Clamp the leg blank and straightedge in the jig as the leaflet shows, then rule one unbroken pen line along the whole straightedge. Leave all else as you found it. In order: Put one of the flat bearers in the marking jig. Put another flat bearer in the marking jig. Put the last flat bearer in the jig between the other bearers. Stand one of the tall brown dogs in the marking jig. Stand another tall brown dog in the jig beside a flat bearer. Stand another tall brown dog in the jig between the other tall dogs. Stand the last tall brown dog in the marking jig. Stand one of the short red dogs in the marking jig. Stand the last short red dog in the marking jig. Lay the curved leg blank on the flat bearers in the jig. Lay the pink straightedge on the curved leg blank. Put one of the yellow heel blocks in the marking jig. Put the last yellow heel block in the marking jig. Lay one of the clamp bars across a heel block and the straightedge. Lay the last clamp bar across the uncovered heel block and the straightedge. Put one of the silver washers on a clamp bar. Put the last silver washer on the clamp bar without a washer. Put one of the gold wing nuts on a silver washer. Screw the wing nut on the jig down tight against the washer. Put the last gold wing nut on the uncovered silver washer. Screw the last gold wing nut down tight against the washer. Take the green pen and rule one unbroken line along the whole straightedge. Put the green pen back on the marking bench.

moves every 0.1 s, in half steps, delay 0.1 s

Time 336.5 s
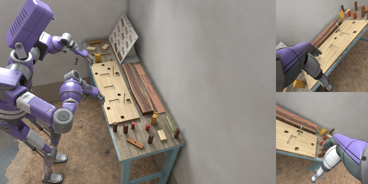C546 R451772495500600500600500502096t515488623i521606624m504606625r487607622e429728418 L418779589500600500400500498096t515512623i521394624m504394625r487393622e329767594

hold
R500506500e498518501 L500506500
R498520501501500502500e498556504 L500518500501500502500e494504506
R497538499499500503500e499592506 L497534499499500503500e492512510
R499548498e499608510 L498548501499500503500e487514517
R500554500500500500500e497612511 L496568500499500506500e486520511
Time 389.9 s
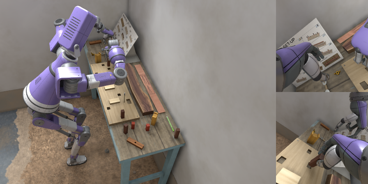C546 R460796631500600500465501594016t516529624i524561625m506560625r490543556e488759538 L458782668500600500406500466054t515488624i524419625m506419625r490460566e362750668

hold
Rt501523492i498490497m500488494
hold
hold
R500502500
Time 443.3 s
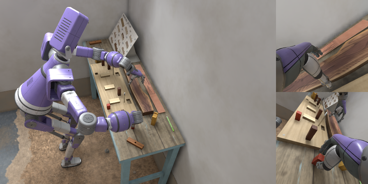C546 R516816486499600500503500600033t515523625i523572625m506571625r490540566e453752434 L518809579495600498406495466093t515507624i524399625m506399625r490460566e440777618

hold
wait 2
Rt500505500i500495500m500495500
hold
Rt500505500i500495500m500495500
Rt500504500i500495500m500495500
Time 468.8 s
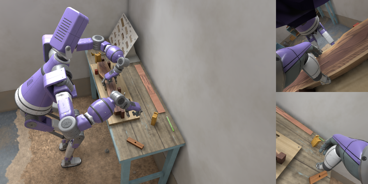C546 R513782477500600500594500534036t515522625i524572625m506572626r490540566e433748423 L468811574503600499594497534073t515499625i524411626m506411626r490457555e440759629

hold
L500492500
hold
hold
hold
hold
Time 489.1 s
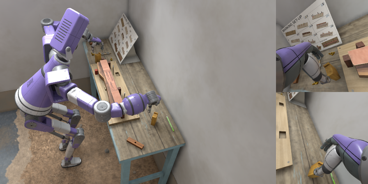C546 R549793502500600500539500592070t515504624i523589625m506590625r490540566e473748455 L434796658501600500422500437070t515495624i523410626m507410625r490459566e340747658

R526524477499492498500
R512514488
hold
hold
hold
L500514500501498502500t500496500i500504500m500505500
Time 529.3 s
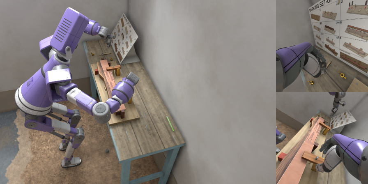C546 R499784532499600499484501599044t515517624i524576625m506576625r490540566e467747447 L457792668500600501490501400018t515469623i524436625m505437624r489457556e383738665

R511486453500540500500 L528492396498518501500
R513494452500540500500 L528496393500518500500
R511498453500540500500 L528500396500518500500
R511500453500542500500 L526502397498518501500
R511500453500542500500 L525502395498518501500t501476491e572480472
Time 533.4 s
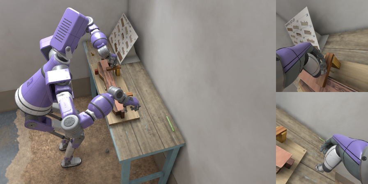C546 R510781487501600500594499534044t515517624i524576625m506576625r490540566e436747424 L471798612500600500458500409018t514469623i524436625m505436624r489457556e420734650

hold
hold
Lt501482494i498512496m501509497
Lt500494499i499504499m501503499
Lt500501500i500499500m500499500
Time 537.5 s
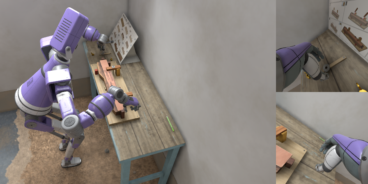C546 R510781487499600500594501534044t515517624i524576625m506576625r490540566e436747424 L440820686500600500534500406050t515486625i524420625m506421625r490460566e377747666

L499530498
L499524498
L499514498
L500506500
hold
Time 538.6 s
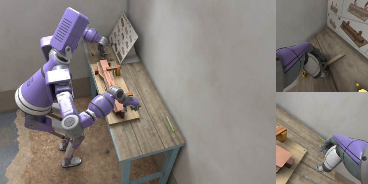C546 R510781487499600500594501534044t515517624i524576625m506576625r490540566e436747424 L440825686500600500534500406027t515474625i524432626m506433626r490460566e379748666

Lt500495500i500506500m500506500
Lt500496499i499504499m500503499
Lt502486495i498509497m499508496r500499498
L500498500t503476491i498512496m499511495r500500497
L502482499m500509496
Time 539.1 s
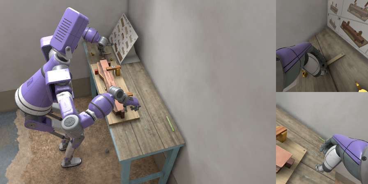C546 R510781487499600500594501534044t515517624i524576625m506576625r490540566e436747424 L440825686500600500534500406018t515470624i524436626m506438624r490459564e379748666

R498500501501502497500 L502462499t502475490i498514495m500510496r500500497e491484501
L503438493500502500500i498515495r500500497e487476501
L504418488500504500500t502475490
L512404474500508500500r500499497
L517402459500512500500
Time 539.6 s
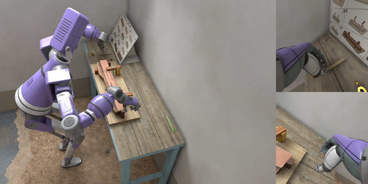C546 R510781487501600500594499533044t515517624i524576625m506576625r490540566e436747424 L441808683500600500532500405017t514469624i525436626m506438625r490459560e376744666

L524410440500518500500t504476491r500499497
L531426425500524500500t504477492
L538448409498528501500e533470496
L542466399498532501500t504479492i497514495m500509496r500499499
L542484397500532500500t503479493
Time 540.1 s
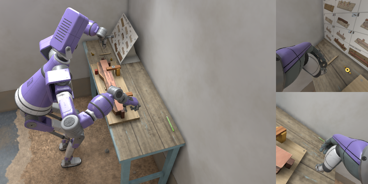C546 R510781487501600500594499533044t515517624i524576625m506576625r490540566e436747424 L449791663500600500510500401017t515469624i525436626m506438625r490458557e382737665

L543494394500532500500t503480493i497513496m500508497r500499499
L544500391498534501500t503479493e571474482
L543500394498532501500
L541500395500532500500
L541500395500532500500
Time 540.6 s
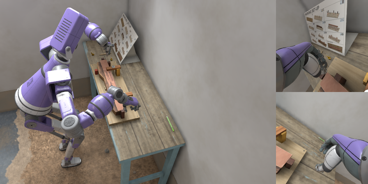C546 R510781487500600500594499533044t515517624i524576625m506576625r490540566e436747424 L460790635500600501481501402018t515470624i524435626m507438625r490457556e400732660

L543500394498532501500e579482464
L545500393497534499500e577482457
L545500393499534498500e577484450
L541500395500532500500t503478492i498514495m499509496e575490447
L543500394498534501500e572492442
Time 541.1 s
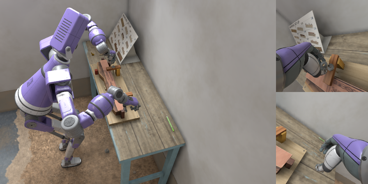C546 R510781487501600500594499533044t515517624i524576625m506576625r490540566e436747424 L471790607500600501453501412018t515470624i524435626m506438625r490457556e421728648

L544500396497534499500e566494439
R500500500 L543500394499534498500t503476491i498515495m500509496e564496435
L541500395499532498500t503475490e559496431
L543500394500532500500m500510496
L543500394500532500500i497516494
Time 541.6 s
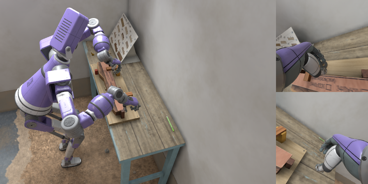C546 R510781487500600500594500533044t515517624i524576625m506576625r490540566e436747424 L481790580500600501430500429017t515469624i524436625m507438624r490457556e437727630

L543500394499534498500m499510496
L543500394497534499500e538500428
L543502394497534499500
L542502397499532498500
L539506403499530498500
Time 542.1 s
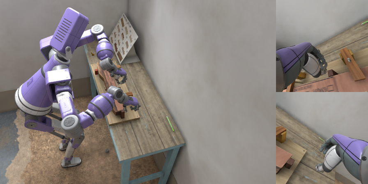C546 R510781487501600500594499533044t515517624i524576625m506576625r490540566e436747424 L492791552500600500412500453017t515469624i523436625m506438624r490457556e447729611

L534508421499524498500
L524512443499518498500e517538463
L516512465500512500500e513544483
L508510486
hold
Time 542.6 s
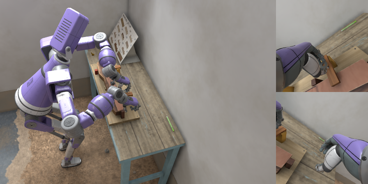C546 R510781487500600500594499533044t515517624i524576625m506576625r490540566e436747424 L497793538499600501406500466017t515469624i523435625m506438624r490457556e451736602

L500500500499500498500
hold
hold
L499504503e500512504
L499508503e501520506
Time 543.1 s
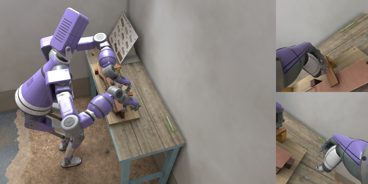C546 R510781487501600500594499533044t515517624i524576625m506576625r490540566e436747424 L498793538500600500406500466017t515469624i523435625m506438624r490457556e451737602

L501510502e502522503
L501510502e503522501
hold
L500504500
Lt502476491m500509496
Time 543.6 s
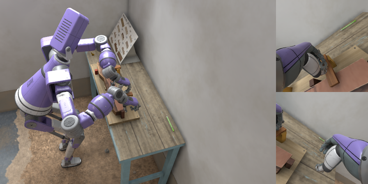C546 R510781487501600500594499533044t515517624i524576625m506576625r490540566e436747424 L498795539500600500406500466017t515469624i523435625m506438624r490457556e451741603

L499504498
hold
L500504500
hold
L500502500
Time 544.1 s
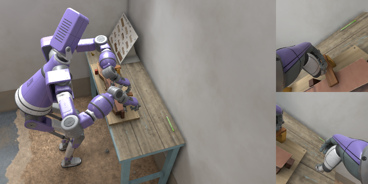C546 R510781487501600500594499533044t515517624i524576625m506576625r490540566e436747424 L498796539500600500406500466017t514469624i523436625m506438624r490457556e451742603

L500502500
L500504500e501518502
L500508500e501524502
L500510500e501526502
L500508500
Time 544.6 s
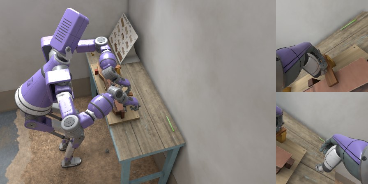C546 R510781487501600500594499533044t515517624i524576625m506576625r490540566e436747424 L498797539500600500406500466017t514469624i523436625m506438624r490457556e452745603

L500508500
hold
hold
hold
Lt501488497i499508498m500504499
Lt501500500i500501500m500501500
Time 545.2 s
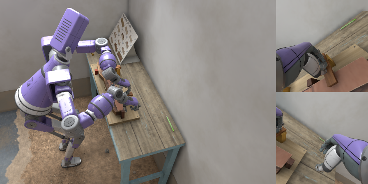C546 R510781487501600500594499533044t515517624i524576625m506576625r490540566e436747424 L498799539500600500406500466017t514469624i523436625m506438624r490457556e452747603

Lt500501500i500499500m500499500
Lt500501500i500498500m500498500
Lt500501500i500498500m500498500
Lt500502500i500497500m500497500
Lt500508500i500491500m500491500r500501504
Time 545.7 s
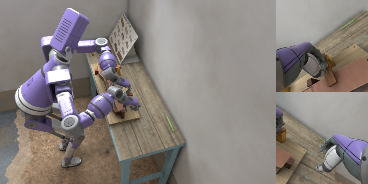C546 R510781487500600500594499533044t515517624i524576625m506576625r490540566e436747424 L498798539500600500406500466023t514473624i523433626m506436625r490457556e452747603

Lt500509500i500491500m500490500r500502506
Li500495500r500502507
Lt501503500r500501505
Lm500499500r500500504
hold
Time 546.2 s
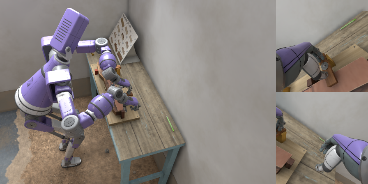C546 R510781487500600500594499533044t515517624i524576625m506576625r490540566e436747424 L498798539500600500406500466042t515482624i523425626m506425625r490460564e452747603

L499492506
L497478514
L490468534
L482466563500498500500
L474472588e472482581
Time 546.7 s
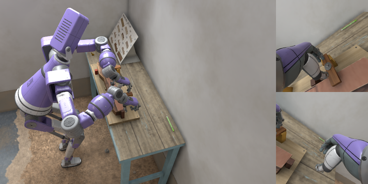C546 R510781487500600500594499533044t515517624i524576625m506576625r490540566e436747424 L496794543500600500406500466042t515482624i523425626m506425625r490459566e450744610

L470480605500498500500e458484601
L467488611501498502500e449490604
L467492614501496502500e441496602
L468496616e433500597
L467498614e423504596
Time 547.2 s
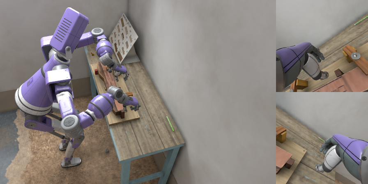C546 R510781487500600500594499533044t515517624i524576625m506576625r490540566e436746424 L489790571501600500407501464042t515482624i523425626m506425625r490459566e437742635

L467500614501496502500e418504588
L467498614e409502581
L469500613500496500500e404506573
L469500613e399506564
L467502614
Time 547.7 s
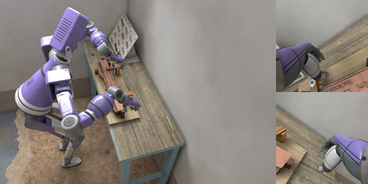C546 R510781487500600500594499533044t515517624i524576625m506576625r490540566e436747424 L481790600500600500408500461042t515482624i523425626m506425625r490459566e413744656

L469498613500498500500
L469500613501496502500
L469500613501496502500
L469504613e404504519
L467506614500498500500e402504513
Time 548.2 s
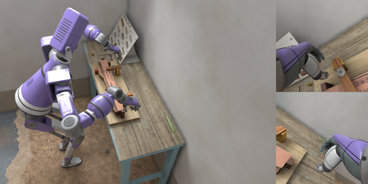C546 R510781487500600500594499533044t515517624i524576625m506576625r490540566e436747424 L473790630500600500409500459042t515482624i523425626m506425625r490459566e386746665

L467514614500496500500e413506507
L469522610
L470540608500496500500
L472556597
L477572577
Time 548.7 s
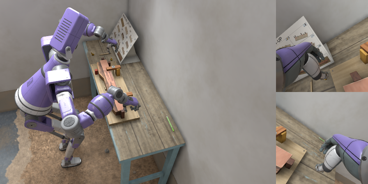C546 R510781487500600500594499533044t515517624i524576625m506576625r490540566e436747424 L465796658500600500410500457042t515482624i523425626m506425625r490459566e368748666

L484580554502498499500
L491574531
L496552512
L499532503
hold
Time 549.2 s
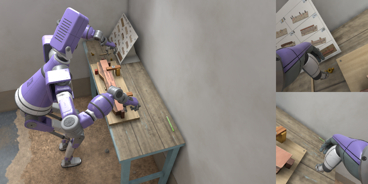C546 R510781487500600500594499533044t515517624i524576625m506576625r490540566e436747424 L462813668500600500410500456042t515482624i523425626m506425625r490459566e366751666

hold
hold
L500514500500502500500t500497500i500502500m500501500
L501530502t500492499i500504499m500503499r500500499
L499544503498504501500t500499500i500501500m500501500r500501501
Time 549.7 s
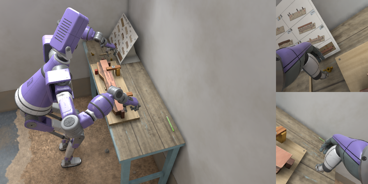C546 R510781487501600500594499533044t515517624i524576625m506576625r490540566e436747424 L462817669500600500410500457037t515479624i523427625m506426625r490459565e366752666

L498544501
L499540498500502500500m500499501
L500532500i500499500
L500518500t500501500
hold
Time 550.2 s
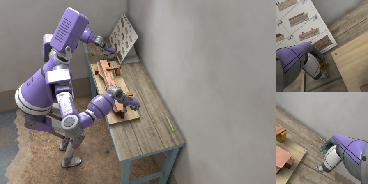C546 R510781487500600500594499533044t515517624i524576625m506576625r490540566e436747424 L462825669500600500409500459039t515480624i523426625m506426625r490460566e368754666

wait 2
Lt500495500i500505500m500505500
hold
Li500505500m500506500
Lt500496500i500505500m500505500
Li500505500m500505500
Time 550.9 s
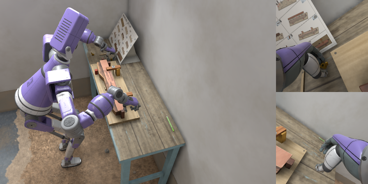C546 R510781487500600500594499533044t515517624i524576625m506576625r490540566e436747424 L462825669500600500409500459029t515476624i523431625m506432626r490460566e368754666

Lt500496500i500505500m500506500
Lt500496500i500505500m500506500
Lt500496500i500505500m500506500
Lt500496500i500506500m500506500
Lt500496500i500506500m500506500
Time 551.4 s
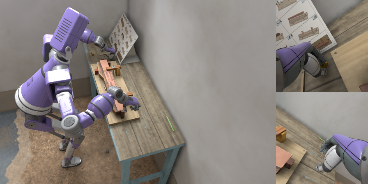C546 R510781487500600500594499533044t515517624i524576625m506576625r490540566e436747424 L462825669500600500409500459015t515470624i523439626m506441626r490460566e368754666

Lt500501500i500506500m500501499
Lt500497499i500502499m500502498
Lt501491498i499502499m500504498r500499498
Lt501488497i499502498r500500497
L500490500i499504498
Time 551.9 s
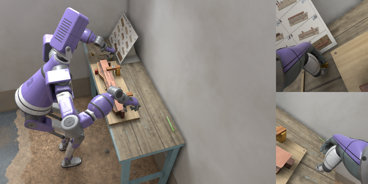C546 R510781487500600500594499533044t515517624i524576625m506576625r490540566e436747424 L462825669500600500409500459011t515469624i524443626m506444625r490460565e368754666

L500474500i499505498m500505498r500500497
L502450499t501491498r500500497
L501428494500498500500r500500497
L503410486500492500500
L505400478500488500500r500499497e499478503
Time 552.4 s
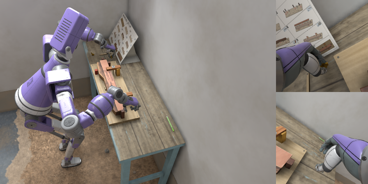C546 R510781487500600500594499533044t515517624i524576625m506576625r490540566e436747424 L462814668500600500410500457010t515468624i524443625m507444626r490460561e366751666

L507396465500482500500e513478502
L509406450501474502500t501489496i499506498m499506497r500499497e531478505
L511426437501466502500t501487496m499507497r500499498
L514450431500462500500i499507498
L515472425498460501500r500499499
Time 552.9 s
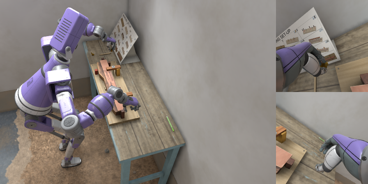C546 R510781487500600500594499533044t515517624i524576625m506576625r490540566e436747424 L464791656500600501421500439009t515468624i524443625m506444625r490458557e374746666

L515488425498460501500r500499499
L513498426501460502500r500499499
L513500426501460502500
L513500426500460500500e599484474
Re503502501 L513502426498460501500e595476468
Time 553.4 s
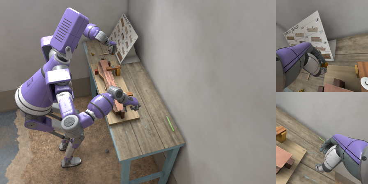C546 R510781487501600500594499533044t515517624i524576625m506576625r490540566e436746424 L467788637500600500448500415009t515468624i524443625m506444625r490457555e398744663

Re501504502 L514502428500460500500e594466461
Re501506502 L514504428500460500500e593462452
L513500433500464500500e581456448
L510508440498468501500e568468451
L508510453498474501500e552476459
